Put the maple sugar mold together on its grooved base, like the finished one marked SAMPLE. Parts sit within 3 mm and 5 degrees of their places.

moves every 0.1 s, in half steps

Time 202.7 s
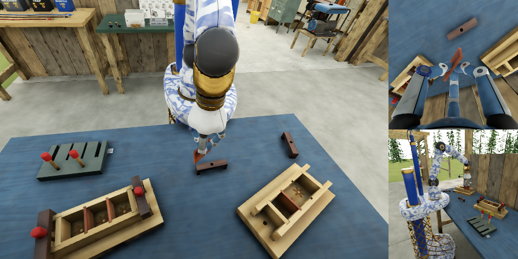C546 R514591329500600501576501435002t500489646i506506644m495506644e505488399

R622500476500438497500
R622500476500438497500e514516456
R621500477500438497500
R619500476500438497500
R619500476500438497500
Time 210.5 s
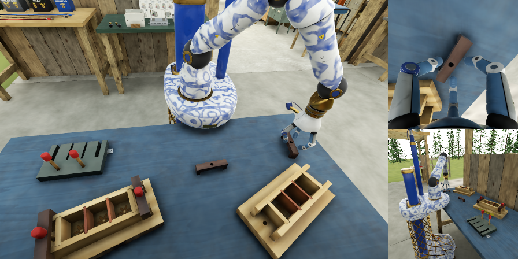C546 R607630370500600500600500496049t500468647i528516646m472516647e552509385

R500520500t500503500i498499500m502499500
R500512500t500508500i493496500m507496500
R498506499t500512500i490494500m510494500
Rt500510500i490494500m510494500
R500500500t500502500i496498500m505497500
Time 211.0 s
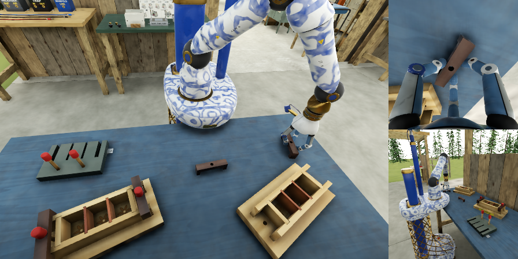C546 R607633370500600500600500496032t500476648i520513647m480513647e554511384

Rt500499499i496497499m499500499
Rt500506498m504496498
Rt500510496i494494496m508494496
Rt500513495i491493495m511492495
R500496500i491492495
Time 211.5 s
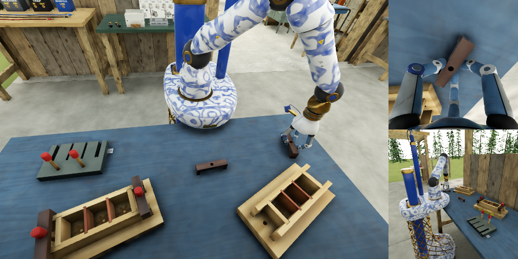C546 R608633370500600500600500496024t500477647i515512645m486512645e554511384

R500484500t500511496i495493497m505492497
R500466500i498493498m501492498
R500442497500498500500i500492499
R500420490500496500500t500512496m500491499
R497402476500490500500i496494498m505494497
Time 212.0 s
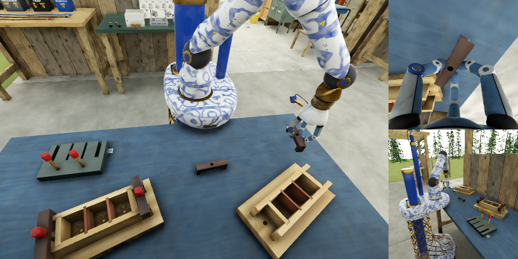C546 R607617368500600500600500498023t500476647i513511644m487511645e548505387

R497396459502482501500
R498412433502472501500
R497436410499462502500
R495464392499454502500
R494488381500450500500
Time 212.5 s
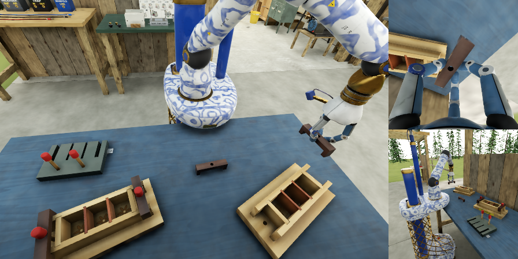C546 R606599345500600500595500532022t500476647i513511644m488512644e540504381

R493506385500452500500i496493497m503492497
R495518403500460500500
R496530436498474499500
R498540464497486500500
R500538486497494500500
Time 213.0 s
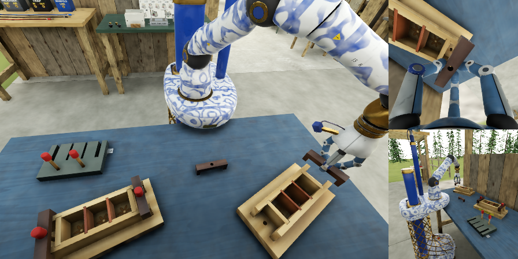C546 R605606326499600501583501556022t500476647i513511644m488511644e541516368

R500530497498498499500
R499514502
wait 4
R500500500
hold
hold
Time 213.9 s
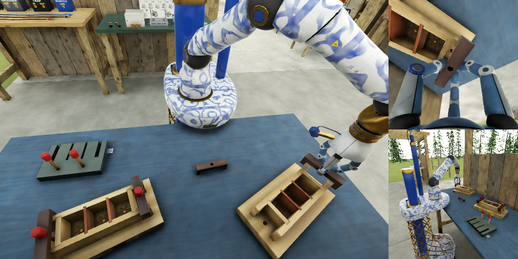C546 R605609326500600500582500557022t500476647i513511644m488511644e542517367

R500504500497500505500
R502510501494500508500m502492498
R504512501494500508500
R502514501495500507500
R500514500497502505500i496494497m504494497
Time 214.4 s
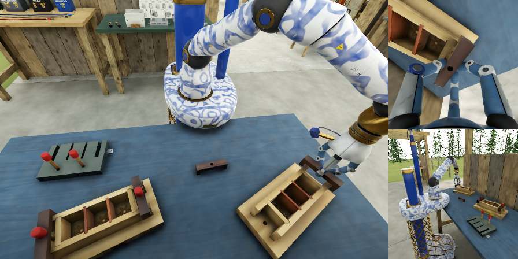C546 R605612326493600496582508556022t500476647i512511644m488511645e545519368

R500510500
R500506500500500500500
hold
hold
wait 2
R500506500
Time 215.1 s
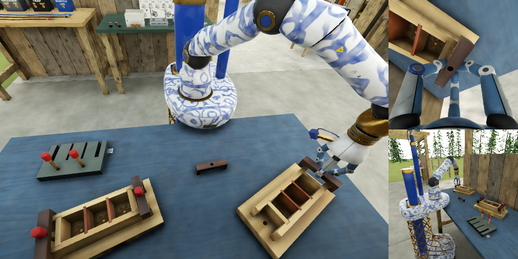C546 R605614326493600496582508556022t500476647i512511644m488511644e546520368

R500514500
R500516500
R499512502
R499506502
R500502500
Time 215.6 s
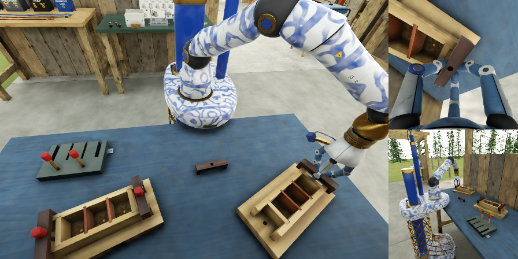C546 R605617326493600496582508556022t500476647i512511644m488511644e547521367

hold
hold
hold
R500500500t500506498i499497499m502496499
R500502500t500501500i499500500m501500500
R498502499t500499500i501500500m499500500
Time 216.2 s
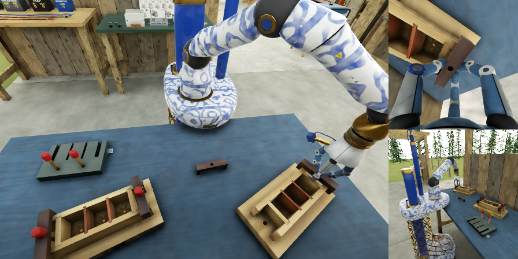C546 R606617326493600496582508556023t500476648i512512644m488512645e547521367

Rt500498500i502500500m498501500
Rt500497500i503500500m497500500
Rt500497500i503501500m497501500
R500502500t500494499i508502501m491502501
Ri509502502m490502502
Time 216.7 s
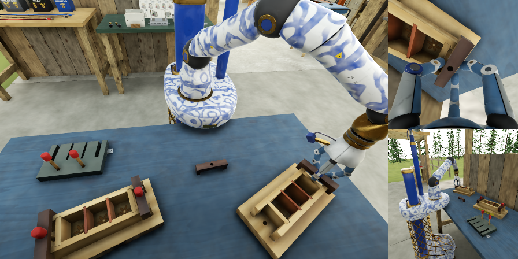C546 R605618326493600496582508556033t500472647i518514645m482514645e547521367

Ri508501502m492501502
R500498500t500497500i506501501m494501501
R499486502i506502501m494502500
R497472500
R492464501500506500500m497501500
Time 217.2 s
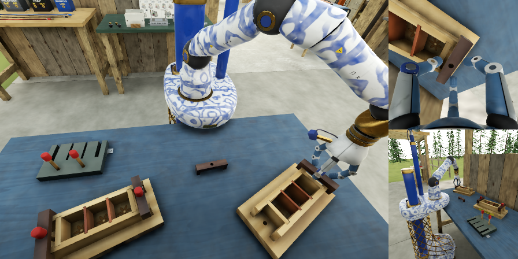C546 R605614326493600496583508555048t500467647i527516647m473516646e546520368

R480464503500514500500
R455468508500528497500
R431476511498544496500
R412484514498556496500
R404490515500562497500
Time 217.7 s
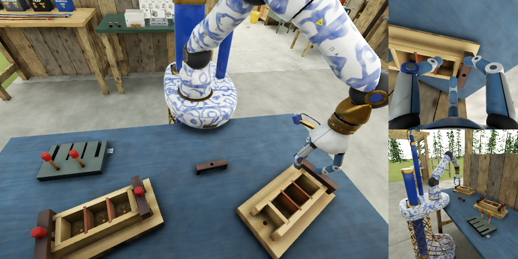C546 R588607329495600496598506520048t500467647i528516647m472516646e536507374

R399494515500566497500
R398498516501568496500
R398498516501566496500
R398498516501566498500
R396502515501568498500
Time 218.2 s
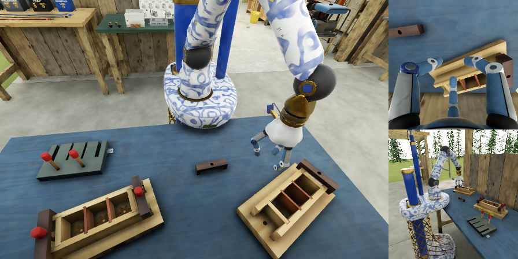C546 R560607334497600498590501456048t500467647i528516647m472516646e523495385

R396504515501568498500
R398510516501566498500
R398516516501564498500
R399526515502564497500
R405536514501562498500
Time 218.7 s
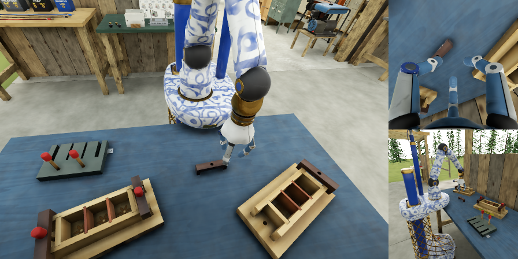C546 R531612339500600499546499411048t500467647i528516647m472516646e514491392

R426548511503548500500
R450552509502532501500
R473544503500518500500
R490530503500506500500
R499514502
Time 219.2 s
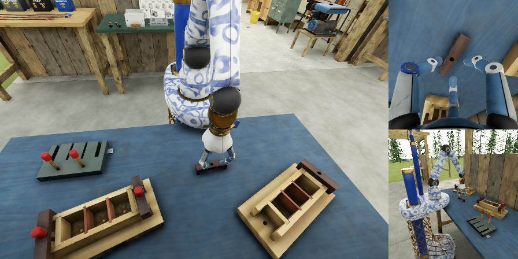C546 R522623341500600500526500403048t500467647i528516647m472516646e512493386

R500504500
hold
hold
hold
R501508498
R501520498
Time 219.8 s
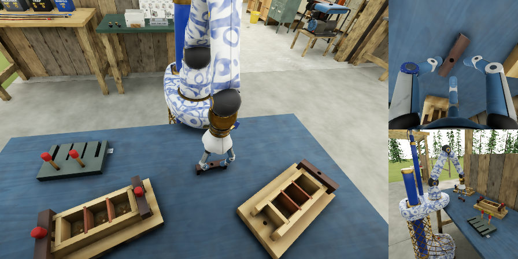C546 R522625340500600500526500403048t500467647i528516647m472516646e513494385

R501530498
R500534500
R500528500
R500520500t500503500i498498500m502499500
R500512500t500508500i493496500m507496500
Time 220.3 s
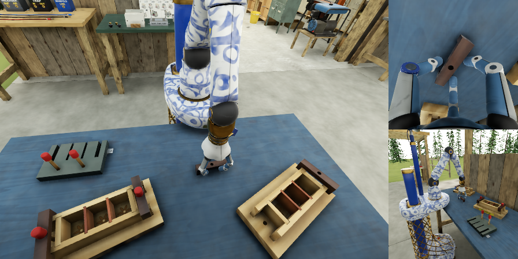C546 R522632340500600500526500403046t500469647i527516647m473516646e514498378

Rt500512500i490494500m510494500
R500502500t500511500i491495500m509494500
Rt500503499i496497498m503498499
Rt500505497i494495496m505496497
Rt500508496i492493495m507494495
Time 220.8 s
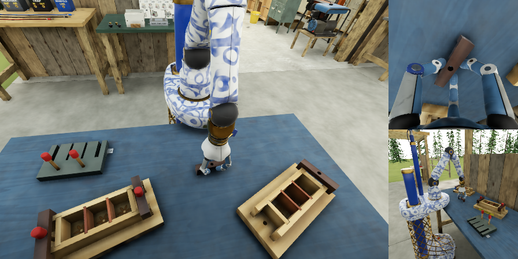C546 R522633340500600500526500403029t500475647i518512645m481512646e514498378

Rt500508496i494494496
Rt500511496i495494498m506494497
R500496500i498494499m503494499
R500484500t500510496m501494499
R500466500
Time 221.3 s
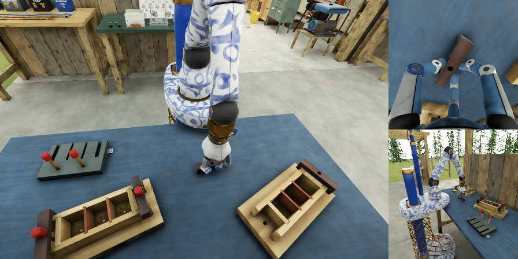C546 R522630340500600500526500403025t500476646i515511645m485511645e514498379

R502442497500502500500i499493498m501492498
R507420490500508500500
R517404475500518500500
R530398457500532500500i495495497m505496497
R546414435503548500500
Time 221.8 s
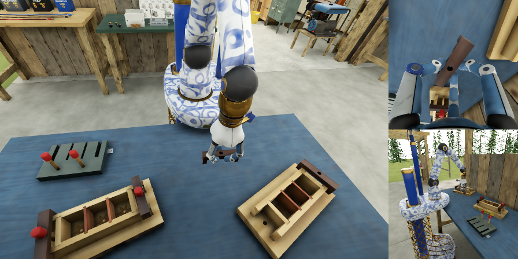C546 R527606333500600499507499400025t500475646i514511644m485511644e513490393

R558436418503560500500
R566464407501568498500
R569484405501570498500
R571496403501572498500
R567504405498570499500
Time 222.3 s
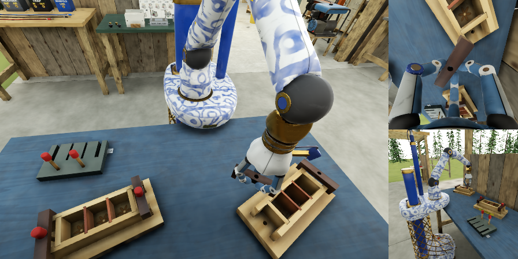C546 R545599307501600501445502417023t500476646i513511644m487511643e523499379

R561512413498564499500
R553518428500554497500t500510497m502494499
R538530449498540499500
R521540471498524499500
R509538487498510499500
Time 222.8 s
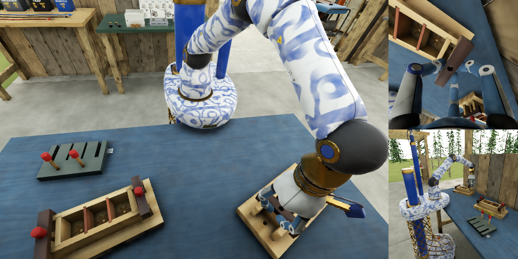C546 R555606293502600501417502444023t500476647i513511644m486511644e533514365

R501530496i498494498
R500516500i497494498m503495498
hold
hold
hold
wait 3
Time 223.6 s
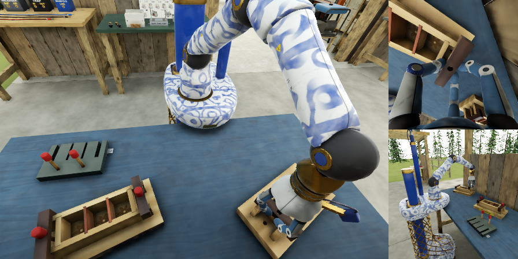C546 R556609292502600501417502444023t500476647i513511644m486511644e534516364

R499506502504500498500
R499512504507502497500
R499514502507502497500
R499512502504500498500
R499510502503500500500
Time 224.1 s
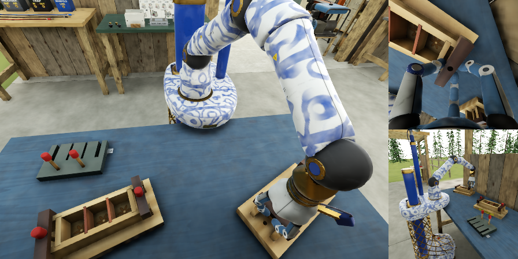C546 R555612293504600505417506444023t500476647i513511644m486511644e533518362

R500508500
R500506500
hold
hold
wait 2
R500506500
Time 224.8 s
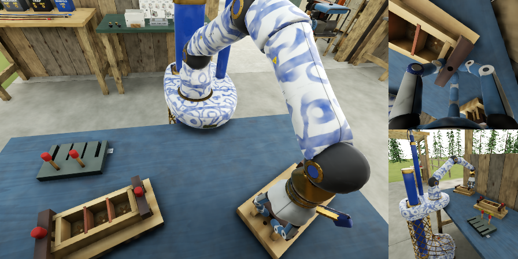C546 R555613293504600506417506445023t500476647i513511644m486511644e533519361

R500514500
R500516500
R500512500
R500506500
hold
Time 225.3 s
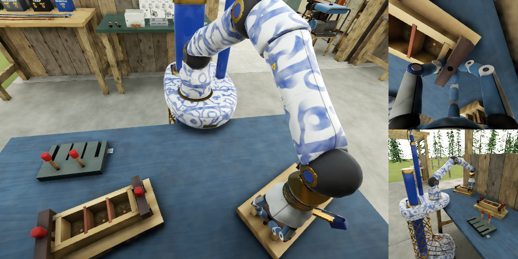C546 R555617293504600506417506445023t500476647i513511644m486511644e533520360

hold
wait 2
R500502500t500505498i498497499m501497499
R500504500t500499500i499500500m501500500
Ri501500500m499500500
Rt500499500i502501500m498501500
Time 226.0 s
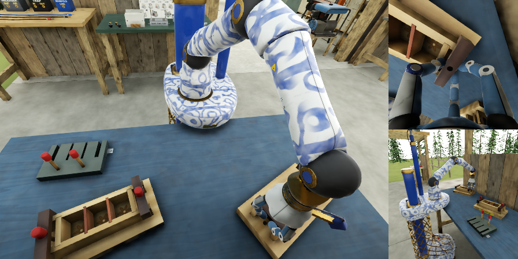C546 R555617293504600506417506445025t500474647i513512644m486512644e533520360

Rt500498500i503501500m497501500
Rt500497500i504501500m497501500
Rt500496500i504501500m496501500
Rt500496500m498501500
R500492500t500494500i506503501m494503501
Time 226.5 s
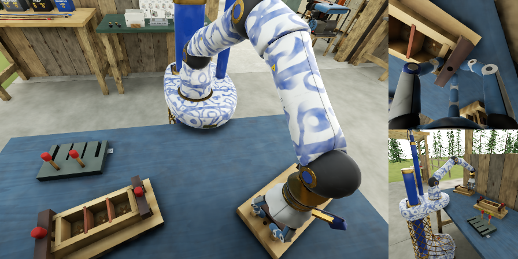C546 R556617293504600506417506445034t500470647i517513644m482513644e533520360

R500478500i508503502m492503502
R493464503500498500500t500498500i509502502m492502502
R482452505500496500500t500501500i507501502m494501502
R460450508500492500500m496501501
R430456517498486499500
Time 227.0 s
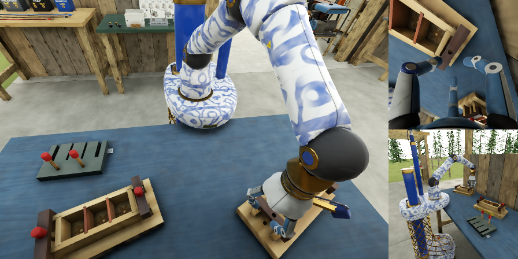C546 R549606295504600505420506440047t500467647i527516646m473516647e530514364

R406462522498482499500t500506500i496498500m504497500
R391470526500480500500m504497500
R386478527499478502500t500506500i496497500m504497500
R384484529499476502500t500501500i499499500m501499500
R383488530500476500500t500505498i495497498m505497498
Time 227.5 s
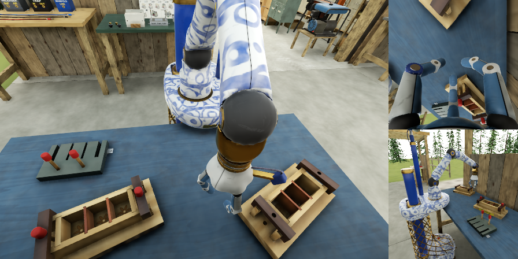C546 R518600303503600504434505425037t500474647i523513646m477513647e516502372

R383490528500478500500t500502500i498499500m502499500
R383492528499478502500t500503499i497499499m503498499
R384494529499476502500t500505499i495497498m506497498
R383496528499476502500t500499501i500500501m500500501
R383498528499478502500t500498501
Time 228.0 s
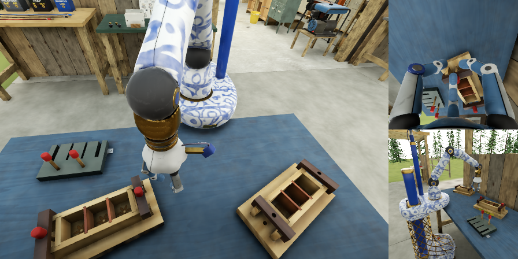C546 R486598311503600503453504412028t500478646i519511646m481511646e502498378

R384498529499478502500
R383498528499478502500
R382500529499476502500
R383500530499476502500
R384500529499478502500
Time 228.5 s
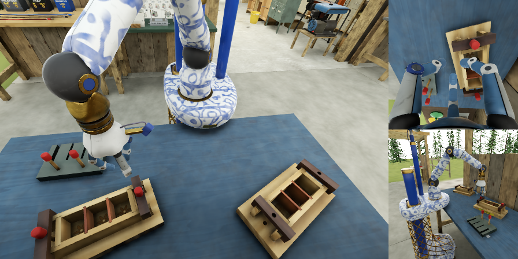C546 R453598319502600502473502404032t500476647i521512647m479512647e490498381

R383502528499478502500e442516503
R383504528499476502500
R384502529499476502500
R384504529499478502500
R383506528499478502500
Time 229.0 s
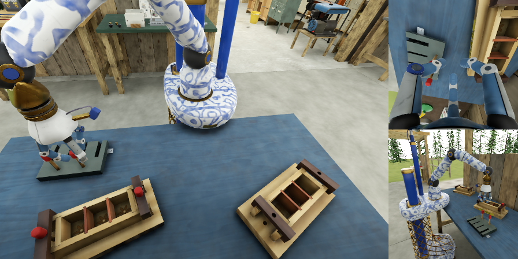C546 R420599327501600502495502400032t500476647i521512647m479512647e473504381

R384508529498478503500
R387508528498478503500
R397510525498480503500
R415516521499482502500
R438516515499488502500
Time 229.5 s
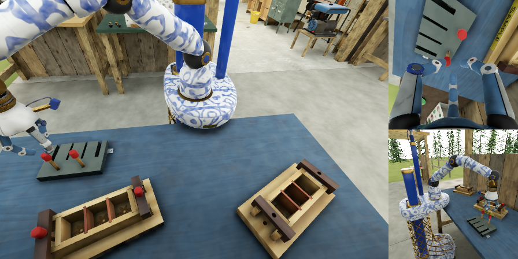C546 R393602335501600501515500401032t500476647i521512647m479512647e456516381

R463516508499494502500
R482512505499496502500
hold
hold
hold
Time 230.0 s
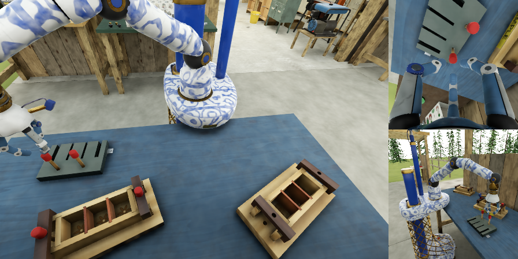C546 R389604335500600500517500402032t500476647i521512647m479512647e452520381

hold
R500500500
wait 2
R500510500
R500524503
R500534503
R499538502
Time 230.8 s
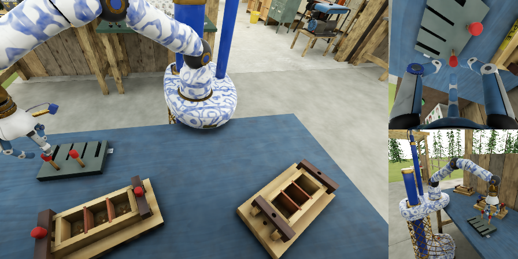C546 R389609336500600500517500401032t500476647i521512647m479512647e452521381

R500532500
R500524500t500503500i497498500m503498500
R500514500t500509500i493495500m505497500
R500506500t500511500i495497500
R502502501t500505500i495497500m505497500
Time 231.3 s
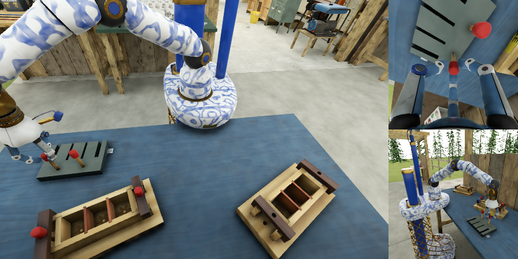C546 R389615336500600500517500401020t500483647i516509647m483510647e450523380

Rt500504500i496498500m505497500
R500500500t500505497i492495496m508495496
Rt500511494i485492491m514492491
Rt500512493i484491490m516491490
Rt500510495i486493492m514492492
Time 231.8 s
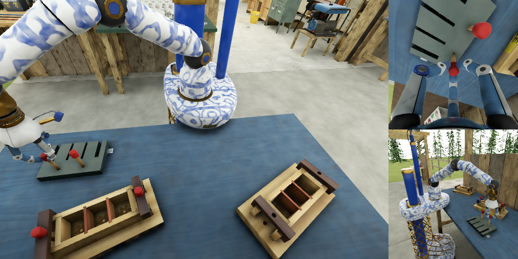C546 R389615336500600500517500401015t500486646i514507646m485508646e451523380

R500496500t500513494i483491490m517491490
R500484500t500513493i482490489m518490489
R500470500
R503446500
R504424498500498500500
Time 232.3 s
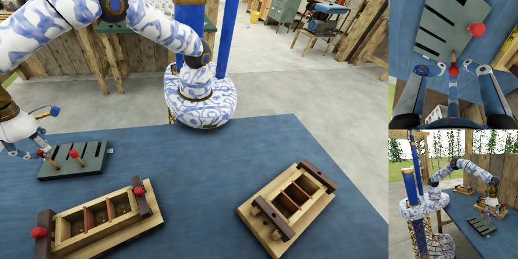C546 R389608336500600500517500401015t500486646i514507646m485508646e452520381

R515406496500492500500
R530396492500486500500
R552402488500478500500
R576420482501468498500
R598444476501458498500
